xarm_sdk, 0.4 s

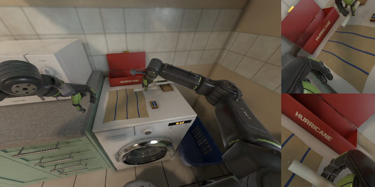R 594 -182 924, 0 1 -100, 100 -9 0, 15, tips 15 31 124, 24 60 126, 7 61 125, -10 43 56, -22 41 51. L 447 135 995, 1 0 -100, -85 53 -1, 42, tips 15 -19 124, 24 -75 125, 6 -75 125, -10 -40 66, -22 -39 60. Base. Camera 105 -22 1304, 75 -19 -64, -25 -97 0
right.set_servo_cartesian([594.3, -182.3, 923.6, -179.9, -0.6, 84.7])
right.set_gripper_position(134)
right.move_thumb(14.7, 30.6, 124.2)
right.move_index(24.4, 60.3, 125.8)
right.move_middle(6.6, 61.3, 125.0)
right.move_ring(-10.0, 43.3, 55.7)
right.move_little(-21.8, 41.4, 50.8)
left.set_servo_cartesian([447.4, 134.6, 994.6, -179.6, 0.0, -122.1])
left.set_gripper_position(370)
left.move_thumb(15.0, -18.5, 124.4)
left.move_index(23.7, -75.3, 125.3)
left.move_middle(6.0, -75.3, 125.2)
left.move_ring(-9.7, -40.2, 66.5)
left.move_little(-21.5, -39.4, 59.7)
base.move(0.0, 0.0, 0.0)

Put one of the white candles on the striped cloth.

right.set_servo_cartesian([572.0, -71.3, 914.8, -179.4, -0.3, 83.9])
right.set_gripper_position(6)
right.move_thumb(16.8, 47.6, 119.2)
right.move_index(22.5, 50.6, 122.7)
right.move_middle(6.1, 54.5, 122.0)
right.move_ring(-10.1, 43.6, 55.5)
right.move_little(-21.4, 41.4, 50.8)
left.set_servo_cartesian([447.4, 135.3, 994.4, -179.6, 0.0, -122.1])
left.set_gripper_position(372)
left.move_thumb(15.1, -18.1, 124.4)
left.move_index(23.7, -74.8, 125.4)
left.move_middle(6.3, -75.2, 125.3)
left.move_ring(-9.8, -39.9, 66.4)
left.move_little(-21.4, -39.5, 59.7)
